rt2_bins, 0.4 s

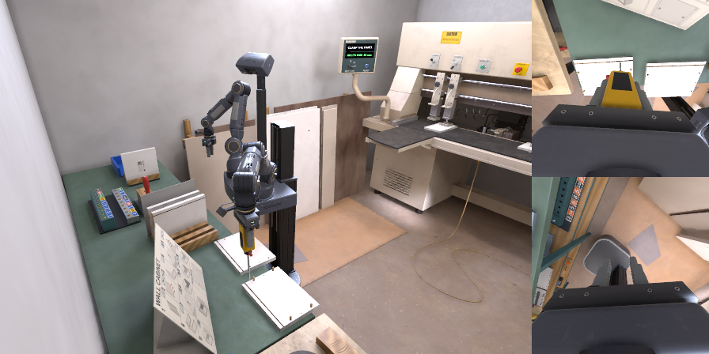R 155 -416 155, 0 0 -100, -71 -71 0, 34. L 373 700 265, -1 -1 -100, 0 -100 1, 42. Base. Camera 722 1553 946, -40 -81 -43, -89 45 -1

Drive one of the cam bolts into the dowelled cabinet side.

0 127 128 128 128 128 128 176 127 130 129 128 127 128 181 116 203 150
